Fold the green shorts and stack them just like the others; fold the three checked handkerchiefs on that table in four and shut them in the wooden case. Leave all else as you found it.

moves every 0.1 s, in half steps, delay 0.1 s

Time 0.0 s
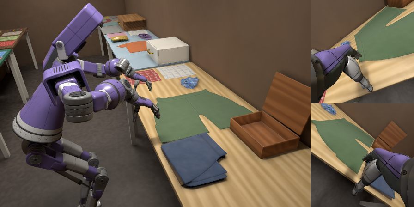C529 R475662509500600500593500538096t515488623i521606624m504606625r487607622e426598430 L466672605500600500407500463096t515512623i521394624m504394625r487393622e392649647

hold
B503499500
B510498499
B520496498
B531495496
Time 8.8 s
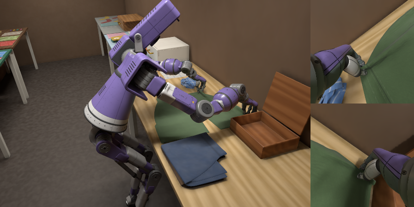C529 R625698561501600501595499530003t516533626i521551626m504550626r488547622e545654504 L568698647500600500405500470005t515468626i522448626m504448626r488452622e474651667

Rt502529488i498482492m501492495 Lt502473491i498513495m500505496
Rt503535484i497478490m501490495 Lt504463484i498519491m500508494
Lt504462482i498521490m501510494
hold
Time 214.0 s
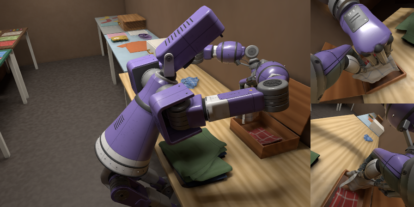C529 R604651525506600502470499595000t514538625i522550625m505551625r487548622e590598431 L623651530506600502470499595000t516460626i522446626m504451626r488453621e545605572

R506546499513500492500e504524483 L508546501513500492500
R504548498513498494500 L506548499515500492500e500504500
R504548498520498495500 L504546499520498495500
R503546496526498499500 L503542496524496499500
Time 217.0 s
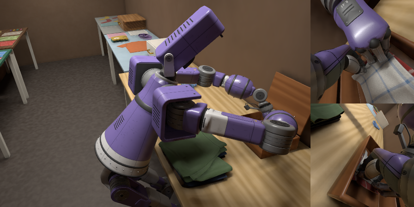C529 R616693493522597507470500595000t514539625i522551626m504552625r487549622e585619405 L635693499522597507470500595000t515459625i519446626m504451625r487452621e556627549

R501498494t501486500i499516500m500514500r500518500 L503498494t500516499i503486500m500481501r500483501e503494492
R503498494t501483501i500517500m500514500 L503498492500502500500t499519500i501486499m500482500r501490499e503496492
R503498494t500489501i500510500m500507500r500507499 L501500492t499512501i500492500m500492500r500492499
R503494494t500497500i500503500m500502500 L503496494t500504501
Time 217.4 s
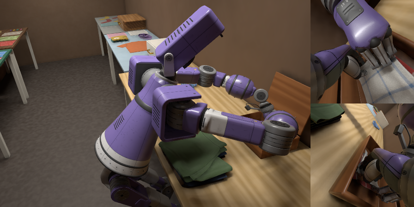C529 R616693491521597507470500595027t515526624i521568625m504568625r487567622e585620404 L636693497522597507471500596027t515474624i521432625m504431625r488435622e556626547

R503494494 L501494494m500501500
R501496494i500499500 L501494492t500499500i500501500
R501496494 L501496494
R501494496 L501496496
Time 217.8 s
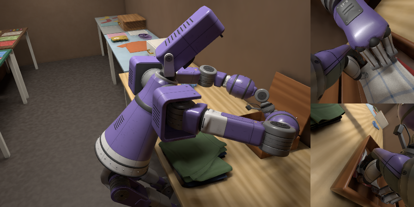C529 R616692490522597507470500595029t515525624i521569625m504568625r487569621e584619403 L636691496522597507471500596029t515475625i521431625m504431625r487431621e557626546

R502496498 L501496496
hold
hold
hold
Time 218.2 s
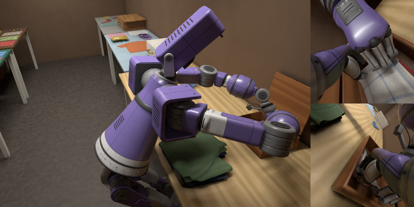C529 R617691489522597507470500595029t515525624i521569625m504568625r487569621e584619402 L636691495522597507471500596029t515475625i521432625m504431625r487431621e557625546

hold
R502486498e502486502 L500486500
R501468496498500502500 L502468498498500502500
R498450498499500504500 L502450498499500504500
R496442501499502506500 L500442498499500506500
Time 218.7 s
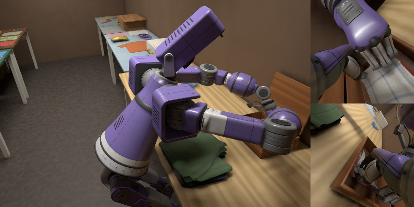C529 R617685489520598506470500595029t515525624i521569625m504568625r487569621e584615402 L636685495520598506471500596029t515475625i521432625m504431625r487431621e557622546

R492440499499504506500 L498442502497496506500
R487448496499508506500 L497448506497492504500
R487460490501518506500 L492460513496486502500
R487470479502526504500e482474466 L485474522496480502500e485464544
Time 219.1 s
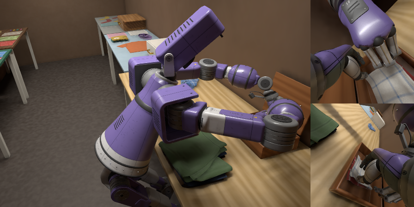C529 R614673488516599505478499597029t515525624i521569625m504568625r487569621e583610398 L635673496517598505465501594029t515475625i521432625m504431625r487431621e557615550

R486476468504530503500e474472457 L476480531496476502500
R481478460504530503500e467480448 L466480537494474503500
R478478454504530503500 L459482544494476501500
R478480452505528505500 L457484546496478501500
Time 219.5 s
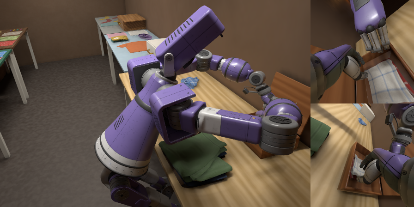C529 R610668479515599504500496600029t515525624i521569625m504568625r487569621e575606387 L628669504515599505448504585029t515475625i521432625m504431625r487431621e551607564

R481484460502522504500 L467486539496482502500
R486490470500516502500 L475490527498488502500
R494494485500508502500 L488496514
L497500504500498500500
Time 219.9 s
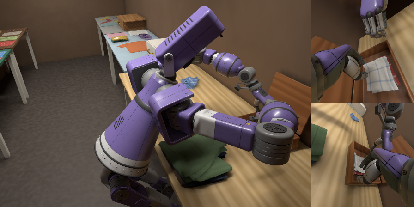C529 R607665473513599504513494599029t515525624i521569625m504568625r487569621e569606380 L623667510514599505440505580029t515475625i521432625m504431625r487431621e546602571

hold
hold
hold
B500501500
B500502500
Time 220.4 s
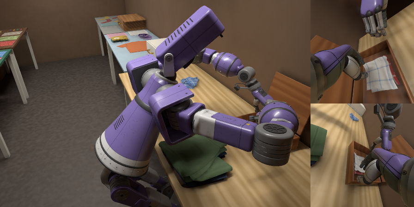C529 R607666473513599504513494599029t515525624i521569625m504568625r487569621e569606381 L623667510514599504440505580029t515475625i521432625m504431625r487431621e546602571

B500504500
B500506500
B500508500
B499510500
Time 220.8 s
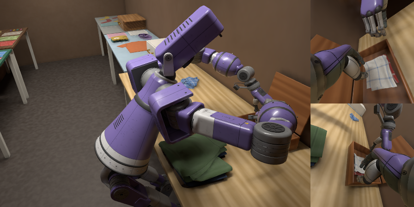C529 R606666475513599504513494599029t515525624i521569625m504568625r487569621e569606383 L622667513514599504440505580029t515475625i521432625m504431625r487431621e545602573

B499511500
B500513500
B500515499
B500516499
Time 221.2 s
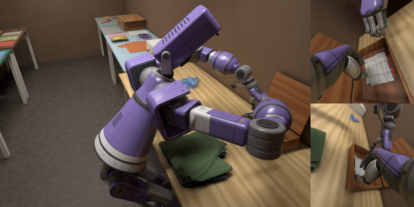C529 R604666480513599504513494599029t515525624i521569625m504568625r487569621e567606388 L620667518514599504440505580029t515475625i521432625m504431625r487431621e543602579

B499517500
L500498500 B499519500
B499521500
B499522499
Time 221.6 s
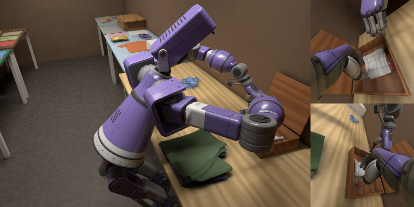C529 R601666488513599504513494599029t515525624i521569625m504568625r487569621e563606396 L617667525514599504440505580029t515475625i521432625m504431625r487431621e540602586

B499523499
B499525500
B499526500
B500528499
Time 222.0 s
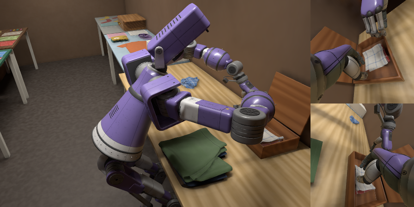C529 R597666498513599504513494599029t515525624i521569625m504568625r487569621e559606406 L613667535514599504440505580029t515475625i521432625m504431625r487431621e536602596

B500529499
B499530500
B498531500
B499532499
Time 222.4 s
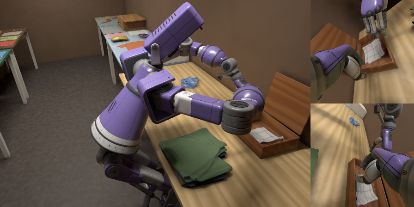C529 R593666510513599504513494599029t515525624i521569625m504568625r487569621e555606418 L609667548514599504440505580029t515475625i521432625m504431625r487431621e532602609

B499533499
B499534499
B499535500
B499536500
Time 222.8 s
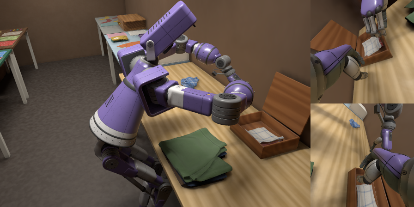C529 R588666524513599504514494599029t515525624i521569625m504568625r487569621e549606432 L604667562514599504440505580029t515475625i521432625m504431625r487431621e527602623

B499537499
B499537499
B498538499
B498539499
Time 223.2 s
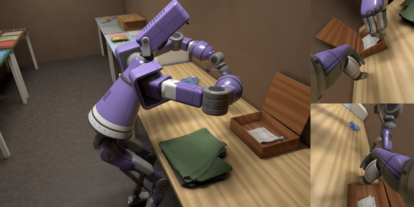C529 R582666539513599504514494599029t515525624i521569625m504568625r487569621e543606448 L598667577514599504441505580029t515475625i521432625m504431625r487431621e521602638

B499539499
B499539500
B499540500
B499540499
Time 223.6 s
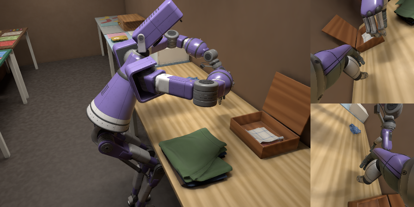C529 R576666556513599504514494599029t515525624i521569625m504568625r487569621e537606464 L592667593514599504441505580029t515475625i521432625m504431625r487431621e516602655

B499540499
B498541499
B498540499
B499541499
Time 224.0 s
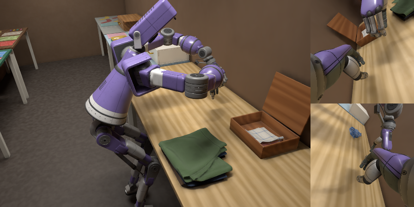C529 R570666572513599504514494599029t515525624i521569625m504568625r487569621e531606480 L586667609514599504441505581029t515475625i521432625m504431625r487431621e510602671

B499540500
B499540500
B499540499
B499539499
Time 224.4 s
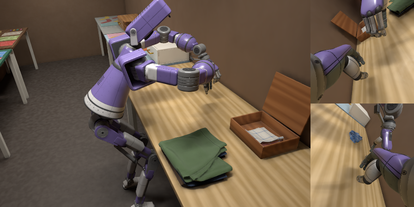C529 R564666589513599504515494599029t515525624i521569625m504568625r487569621e525606497 L580667626514599504441505581029t515475625i521432625m504431625r487431621e504602688

B498539499
B498539499
B499538499
B499538500
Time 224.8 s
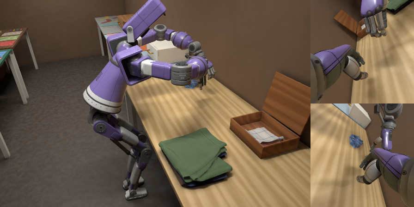C529 R558665604513599504515494599029t515525624i521569625m504568625r487569621e519606513 L575667642514599504441505581029t515475625i521432625m504431625r487431621e499602704

B499537500
B499536499
B499535499
B499533499
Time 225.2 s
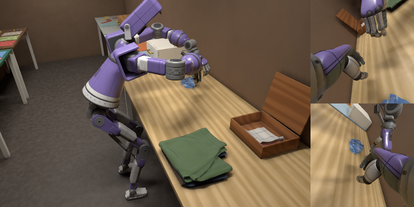C529 R553665619513599504515494599029t515525624i521569625m504568625r487569621e513606528 L569667657514599504442505581029t515475625i521432625m504431625r487431621e493602719

B499533500
B499532500
B499531499
B499530499
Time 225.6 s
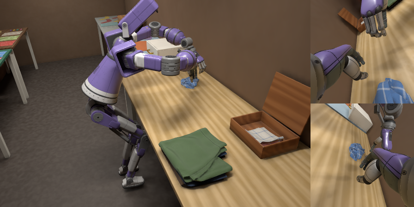C529 R548666633513599504515494599029t515525624i521569625m504568625r487569621e509606541 L565667670514599504442505581029t515475625i521432625m504431625r487431621e489602732

B499529500
B499528500
B499527499
B499524499
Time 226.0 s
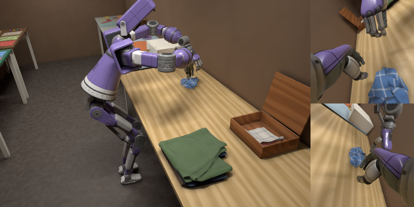C529 R544665644513599504515494599029t515525624i521569625m504568625r487569621e504606553 L561667682514599504442505581029t515475625i521432625m504431625r487431621e485602744

B499523500
B499522500
B499521499
B499520499
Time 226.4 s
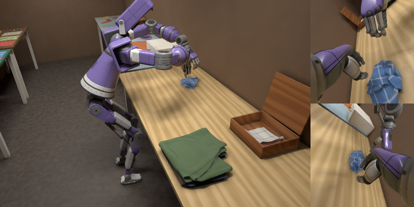C529 R541666653513599504515494599029t515525624i521569625m504568625r487569621e501606562 L557667690514599504442505581029t515475625i521432625m504431625r487431621e482602753

B500518500
B500516500
B500514500
B499512500
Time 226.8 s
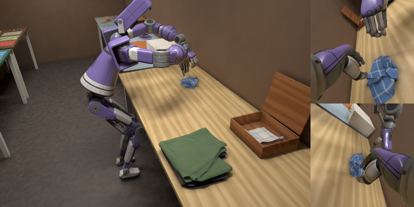C529 R538666660513599504516494599029t515525624i521569625m504568625r487569621e499606569 L555667697514599504442505581029t515475625i521432625m504431625r487431621e480602760

B499511500
B500509500
B500508500
B500506500
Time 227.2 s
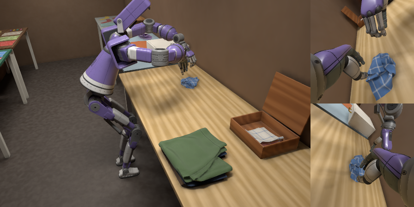C529 R537666664513599504516494599029t515525624i521569625m504568625r487569621e497606573 L554667701514599504442505581029t515475625i521432625m504431625r487431621e478602764

B500504499
hold
hold
hold
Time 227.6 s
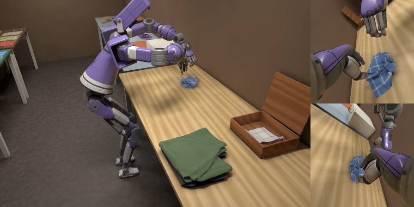C529 R537666665513599504516494599029t515525624i521569625m504568625r487569621e497606574 L554667702514599504442505581029t515475625i521432625m504431625r487431621e478602765

hold
hold
L503512510498498502500t500503500i500496500m500497500r500497500
L509526521499494504500
L512540535499490504500i500497500
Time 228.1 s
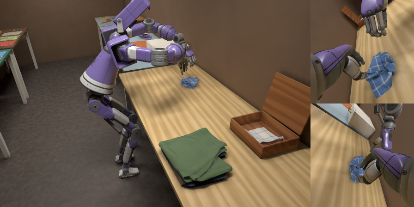C529 R537666665513599504516494599029t515525624i521569625m504568625r487569621e497606574 L554669703513599503441505581031t515476625i521430625m504430625r487429621e478604765

L516548544497488506500
L516556546495486509500
L515560542495484509500
L514562532495486509500e505538491
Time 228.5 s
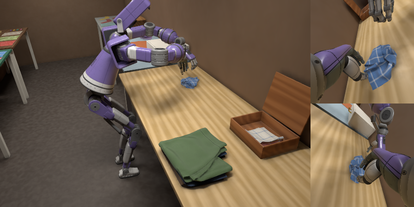C529 R537666665513599504516494599029t515525624i521569625m504568625r487569621e497606574 L557680712507600502433503574035t515478625i521428625m504428625r487428621e478613766

L511564523497490508500
L508554515499496506500
L505538507499500504500
L502522504
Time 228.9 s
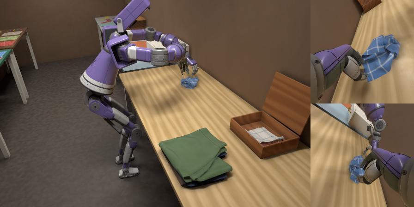C529 R537666665513599504516494599029t515525624i521569625m504568625r487569621e497605574 L559692717501600500429501570035t515478625i521428625m504428625r487428621e479621763

hold
hold
hold
hold
L500504500
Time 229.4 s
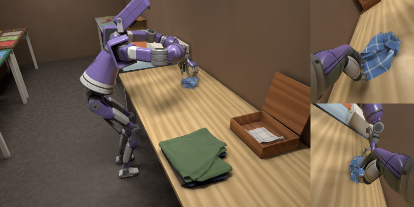C529 R537666665513599504516494599029t515525624i521569625m504568625r487569621e497605574 L559694717500600499429501570035t515478625i521428625m504428625r487428621e479622762

L498510498
L496518497
L498522498
L500520500
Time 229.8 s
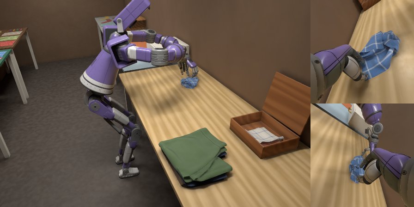C529 R537666665513599504516494599029t515525624i521569625m504568625r487569621e497605574 L559697717500600499429501570035t515478625i521428625m504428625r487428621e479624762

L500516500
hold
hold
hold
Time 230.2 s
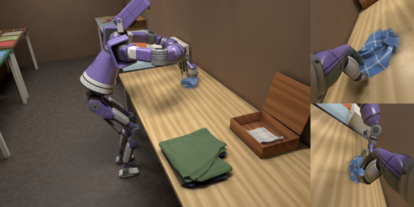C529 R537666665513599504516494599029t515525624i521569625m504568625r487569621e497605574 L559699717500600500429501570035t515478625i521428625m504428625r487428621e479625761

Lt500496500i500503500m500503500r500502500
Lt500494500i500505500m500505500r500505500
hold
Lt500494500i500505500m500505500r500505500
Lt500495500i500505500m500505500r500505500
Lt500495500i500505500m500505500r500505500
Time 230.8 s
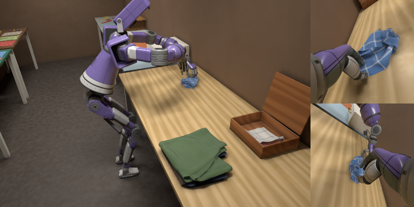C529 R537666665513599504516494599029t515525624i521569625m504568625r487569621e497605574 L559699717500600500429500570024t515473625i521434625m504434625r487434621e479625761

Lt500494500i500505500m500505500r500505500
Lt500494500i500505500m500505500r500505500
Lt500494500i500505500m500505500r500505500
Lt501494500i500505500m500505500r500505500
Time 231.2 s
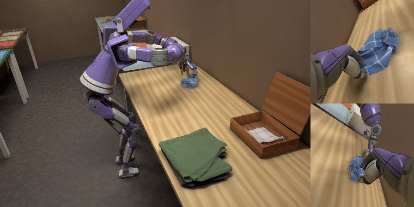C529 R537665665513599504516494599029t515525624i521569625m504568625r487569621e497605574 L559699717500600500429501570012t514468625i521440626m504441625r487440621e479625761

Lt501493499i500506500m500505500r500505500
Lt501493499i500506500m500505500r500505500
Lt500494500i500506500m500505500r500505500
L498506500t500495500i500506499m500505500r500505500
